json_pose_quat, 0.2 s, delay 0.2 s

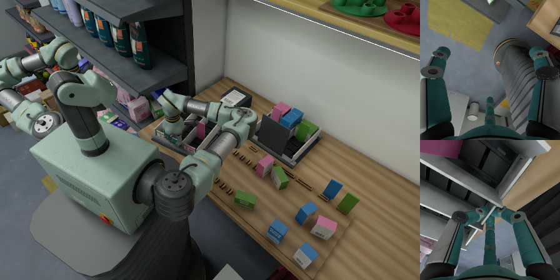R 386 47 57, 5 2 -100, -100 0 -5, 1, tips 0 -11 147, 7 4 146, -6 4 146. L 273 401 205, 0 0 -100, 68 -74 0, 142, tips 0 82 147, 71 -41 147, -71 -41 147. Base. Camera -200 -450 929, 57 32 -75, 50 -87 1
{"right": {"position": [0.386, 0.047, 0.057], "rotation": [0.025, -0.706, 0.708, -0.008], "gripper": 0.001, "thumb": [0.000, -0.011, 0.147], "index": [0.007, 0.004, 0.146], "middle": [-0.006, 0.004, 0.146]}, "left": {"position": [0.273, 0.401, 0.205], "rotation": [0.001, 0.932, 0.363, 0.000], "gripper": 0.142, "thumb": [0.000, 0.082, 0.147], "index": [0.071, -0.041, 0.147], "middle": [-0.071, -0.041, 0.147]}, "base": [0.000, 0.000, 0.000]}

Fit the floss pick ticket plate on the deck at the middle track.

{"right": {"gripper": 0.003, "thumb": [0.000, -0.013, 0.147], "index": [0.008, 0.005, 0.146], "middle": [-0.007, 0.005, 0.146]}, "left": {"position": [0.272, 0.401, 0.205], "rotation": [0.000, 0.932, 0.363, 0.000]}}
